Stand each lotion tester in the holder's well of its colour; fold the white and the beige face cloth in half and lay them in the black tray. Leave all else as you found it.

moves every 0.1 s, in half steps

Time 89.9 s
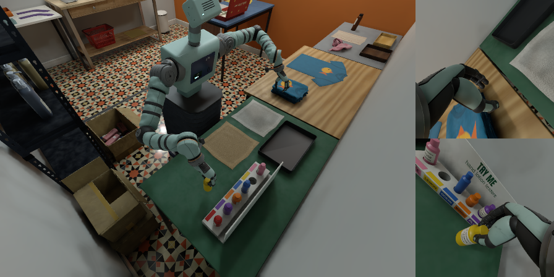C550 R505678344500600500573500432016t513524604i518552605m503553605e430664393 L621678506500600500426500567039t513486604i518435605m504435605e584627594

R570490567e542508496
R577490558
R586488542
R590488525
R595490509
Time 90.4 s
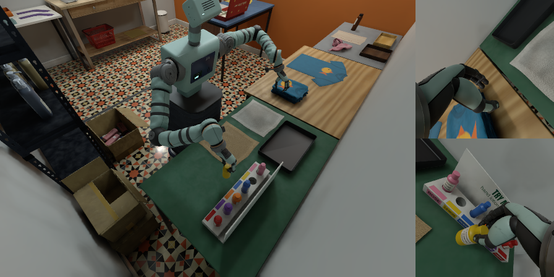C550 R527676357499600500573501432016t513524604i518552605m503553605e447665391 L621678506500600500426500567039t513486604i518435605m504435605e584627594

R595490494
R594488486
R590490481
R574500482
R557512486
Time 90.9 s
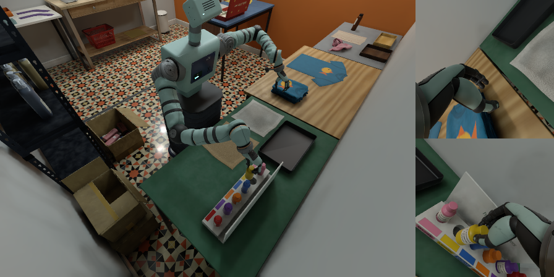C550 R553675354499600501573501432016t513524604i518552605m503553605e471658391 L621678506500600500426500567039t513486604i518435605m504435605e584626594

R530518492
R508518496
R497510498t500513497i500493498
Rt500511497i500494498m501494498
R496498499498500499500
